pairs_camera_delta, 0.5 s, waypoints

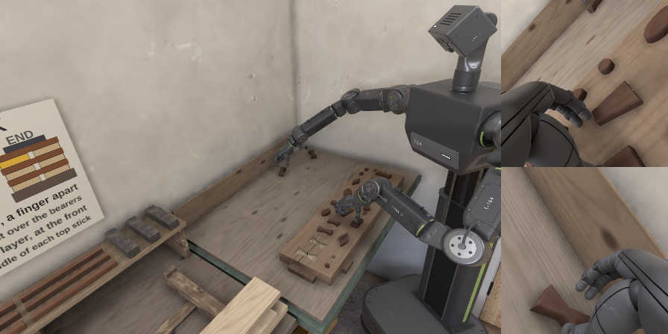R 168 -6 1597, 11 87 47, -96 -4 29, 35, tips 12 16 104, 20 63 105, 5 63 105, -8 34 55, -18 33 50. L 375 187 1157, 8 86 51, 72 30 -62, 51, tips 12 -6 104, 20 -70 105, 6 -71 106, -8 -34 55, -18 -33 50. Base. Camera 837, -11 -87 -47

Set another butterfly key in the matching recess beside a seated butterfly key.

R: position x=-1 y=+24 z=+14 rotation rx=-0.1 ry=+0.8 rz=-0.5 grip=-14 thumb thumb_x=+0 thumb_y=+7 thumb_z=+0 index index_x=+0 index_y=-8 index_z=+0 middle middle_x=+0 middle_y=-9 middle_z=+0 ring ring_x=-1 ring_y=+0 ring_z=+0 little little_x=+0 little_y=+1 little_z=+0 | L: position x=+1 y=+12 z=+6 rotation rx=+1.0 ry=-0.8 rz=+0.9 grip=-15 thumb thumb_x=+2 thumb_y=-14 thumb_z=+0 index index_x=+0 index_y=+0 index_z=+0 middle middle_x=+0 middle_y=+1 middle_z=+0 ring ring_x=+0 ring_y=+0 ring_z=+0 little little_x=+0 little_y=+0 little_z=+0 | base forward=+0 left=+0 turn_left=+0.0
